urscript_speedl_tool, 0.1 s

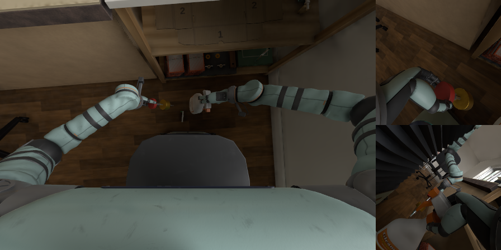R 76 630 98, -40 92 6, -92 -39 -5, 25, tips 13 18 104, 18 55 105, 5 57 105. L -183 695 96, 60 79 -6, 79 -61 -6, 43, tips 14 -12 104, 18 -67 105, 3 -68 105. Base. Head 0 62. Camera 1034, 0 100 -2, 100 0 0

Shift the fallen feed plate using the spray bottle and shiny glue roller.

speedl(in_tool([0.010, 0.006, -0.008, 0.00, 0.00, 0.00]), a=5) # right
rq_move(223) # right
set_thumb([0.000, 0.000, 0.000]) # right
set_index([0.000, 0.000, 0.000]) # right
set_middle([0.000, 0.000, 0.000]) # right
speedl(in_tool([-0.008, 0.007, -0.007, 0.00, 0.00, 0.00]), a=5) # left
rq_move(164) # left
set_thumb([0.000, 0.000, 0.000]) # left
set_index([0.000, 0.000, 0.000]) # left
set_middle([0.000, 0.000, 0.000]) # left
set_base([-0.155, 0.000, 0.00])
set_head([0.00, 0.00])
